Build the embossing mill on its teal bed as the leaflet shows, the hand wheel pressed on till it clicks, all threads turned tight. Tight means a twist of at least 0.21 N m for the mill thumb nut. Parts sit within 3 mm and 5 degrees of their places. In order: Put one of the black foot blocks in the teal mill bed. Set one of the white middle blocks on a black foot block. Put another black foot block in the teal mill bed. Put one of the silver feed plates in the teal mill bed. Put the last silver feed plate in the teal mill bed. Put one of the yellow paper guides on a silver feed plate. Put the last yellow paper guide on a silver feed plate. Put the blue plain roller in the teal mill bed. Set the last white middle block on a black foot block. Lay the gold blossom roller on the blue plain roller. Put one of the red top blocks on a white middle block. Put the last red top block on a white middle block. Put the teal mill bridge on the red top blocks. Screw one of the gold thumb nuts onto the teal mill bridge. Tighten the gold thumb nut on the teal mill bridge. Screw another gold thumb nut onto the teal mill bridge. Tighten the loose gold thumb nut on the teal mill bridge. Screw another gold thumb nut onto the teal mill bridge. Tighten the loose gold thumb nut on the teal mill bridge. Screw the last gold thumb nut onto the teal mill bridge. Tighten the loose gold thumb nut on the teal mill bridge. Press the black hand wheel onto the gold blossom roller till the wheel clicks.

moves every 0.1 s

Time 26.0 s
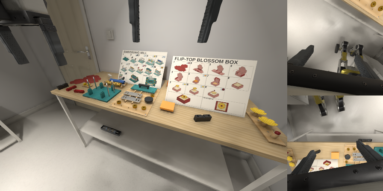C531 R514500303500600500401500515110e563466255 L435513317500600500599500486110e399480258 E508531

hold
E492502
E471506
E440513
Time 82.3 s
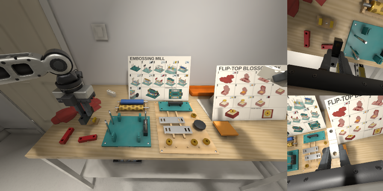C537 R601531314500578563600500500020e632531231 L445574320500600499600500498019e386519274 E500537

L543484506e526483527
L537488505
L531491504
L522499503
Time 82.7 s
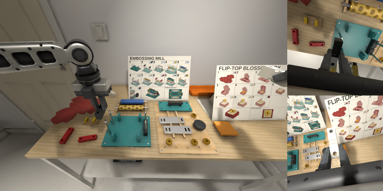C537 R601530314500578563600500500020e632531231 L460569322500600499600500498019e397513285 E500537

L514506502
L506507501
L501504501
L500502500
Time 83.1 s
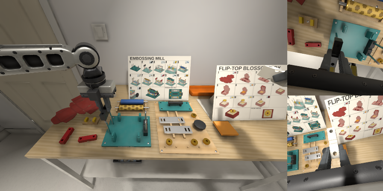C537 R601530314500578563600500500020e632531231 L462571322500600499600500498019e399513287 E500537

hold
L500501500
hold
hold
hold
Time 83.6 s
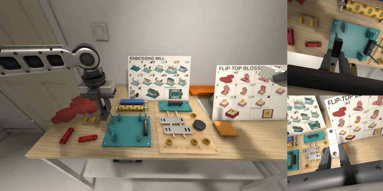C537 R601530314500578563600500500020e632531231 L462572322500600500600500498019e399514287 E500537

L499501500501499500500
L498503500
L499505500
L500505500
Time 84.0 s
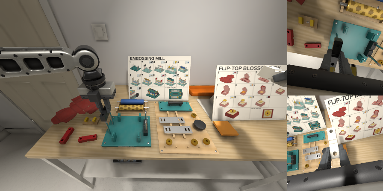C537 R601530314500578563600500500020e632531231 L462573322500600500600500499019e399514287 E500537

L500505500
L499505500
L499505500
L500504500
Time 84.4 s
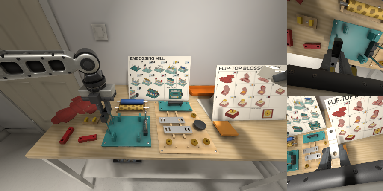C537 R601530314500578563600500500020e632531231 L462575322500600500600500499019e398515287 E500537

L500504500
hold
hold
hold
L500508500
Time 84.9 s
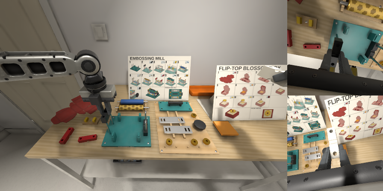C537 R601530314500578563600500500020e632531231 L462576322500600500600500499019e399516287 E500537

L500518500
L500525500
L500534500e500511503
L500542500e501513504
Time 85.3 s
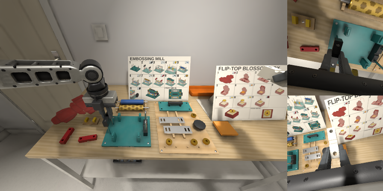C537 R601531314500578563600500500020e632531231 L462586323500600500600500499019e399519289 E500537

L500530499
L500525499
L500522500
L499517499
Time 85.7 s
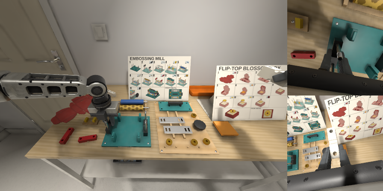C537 R601531314500578563600500500020e632531231 L462597322500600500600500499019e400524290 E500537

L500512499
L500507499
hold
hold
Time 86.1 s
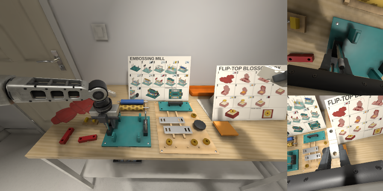C537 R601531314500578563600500500020e632531231 L462601322500600501600500499019e400526290 E500537

hold
L500500499499500500532
hold
hold
hold
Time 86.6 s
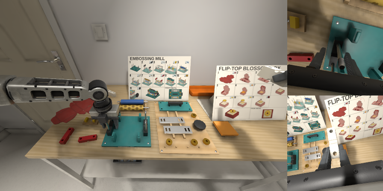C537 R601531314500578563600500500020e632531231 L462601322500600500600500499051e400526290 E500537

hold
hold
L500485501
L500470501
L503459500500501500500
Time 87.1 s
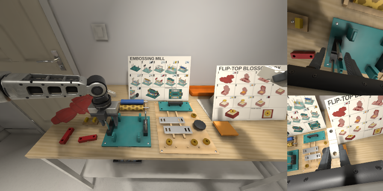C537 R601531314500578563600500500020e632531231 L462595323500600500600500499051e399523290 E500537

L507455499500504500500e503477498
L517455499500510500500
L526460499500514500500
L532472499500517500500
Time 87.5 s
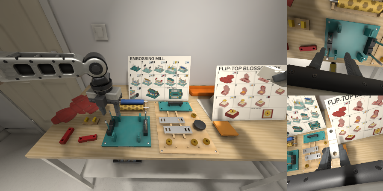C537 R601531314500578563600500500020e632531231 L469576322500600500599500486051e403515291 E500537

L534482499500518500500
L535490499500519500500
L535494499500519500500
L535498499500519500500
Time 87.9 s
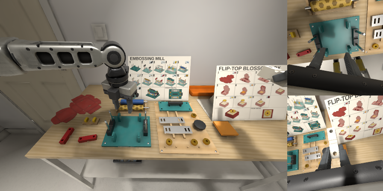C537 R601531314500578563600500500020e632531231 L484570322500600500591500459051e415512297 E500537

L535501499500519500500e531498512
L535504499500519500500e531499511
L534505499500519500500
L534507499500519500500
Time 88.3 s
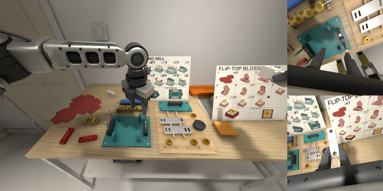C537 R601531314500578563600500500020e632531231 L499572321500600500576500435051e429513302 E500537

L534508500500519500500
L535510500501518500500
L535511499501518500500
L535513499500519499500
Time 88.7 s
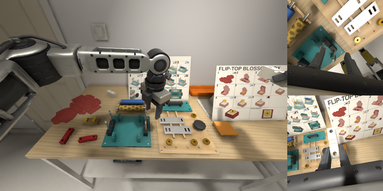C537 R601531314500578563600500500020e632531231 L514576321499600500555500416051e443516305 E500537

L534514499500519499500e533507501
L534516499500519500500
L535517499501519500500
L534521499501518500500
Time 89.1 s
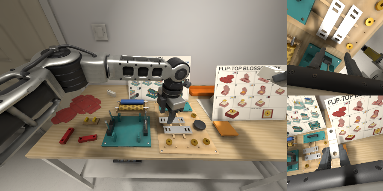C537 R601531314500578563600500500020e632531231 L529582320500600500529500404051e458521305 E500537

L533523500500518500500
L530524499500516500500
L525524499501514499500
L518523500501510499500
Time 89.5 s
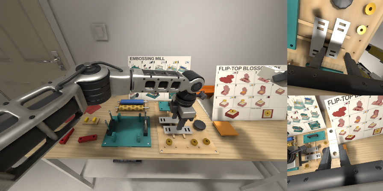C537 R601531314500578563600500500020e632531231 L541593320500600500505500400051e472529302 E500537

L511520501500506500500
L505512500
hold
hold
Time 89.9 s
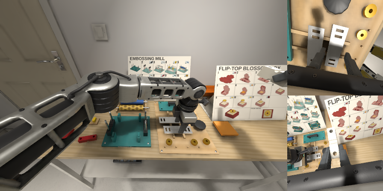C537 R601531314500578563600500500020e632531231 L545598320500600500499500400051e476532301 E500537

hold
L500509501
L500518501
L500520500500501500500e501507498
